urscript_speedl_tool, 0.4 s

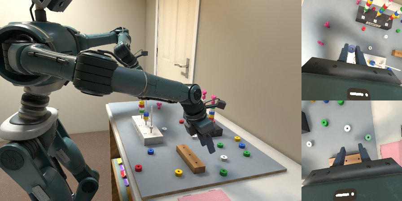R 202 373 663, 40 91 13, 30 0 -95, 40. L -12 265 1037, 54 82 18, 31 0 -95, 22. Base. Camera 460, 1 31 95, 100 -2 0

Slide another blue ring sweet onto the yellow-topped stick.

speedl(in_tool([0.016, 0.142, 0.109, 0.00, 0.00, 0.00]), a=5) # right
rq_move(163) # right
speedl(in_tool([-0.109, 0.095, -0.081, 0.00, 0.00, 0.00]), a=5) # left
rq_move(210) # left
set_base([0.000, 0.000, 0.000])
